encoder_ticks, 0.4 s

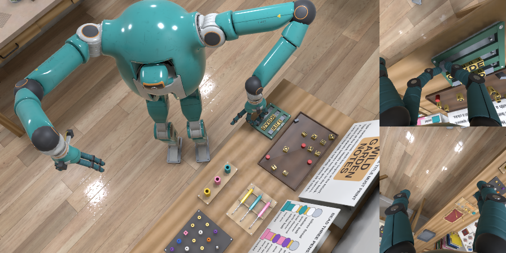R joints 98 55 -59 74 -84 110 132, 529 -228 339, 0 0 -100, 0 100 0, 126, tips 0 -75 146, 12 74 147, -12 74 147. L joints 21 109 -52 141 -119 52 164, 230 405 43, 11 7 -99, -26 96 4, 50, tips 0 12 145, 12 -104 128, -12 -8 146. Torso joints 485. Base. Camera 910 274 1361, -45 -11 -89, 0 99 -12
3165,2679,1375,2886,1092,3296,3546,126,0,-75,146,12,74,147,-12,74,147,2292,3287,1453,3654,692,2636,3917,50,0,12,145,12,-104,128,-12,-8,146,485,0,0,2048

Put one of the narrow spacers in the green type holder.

3165,2679,1375,2886,1092,3296,3546,126,0,-75,146,12,74,147,-12,74,147,2290,3274,1452,3653,682,2645,3925,36,0,5,142,12,-103,128,-12,0,143,485,0,0,2048
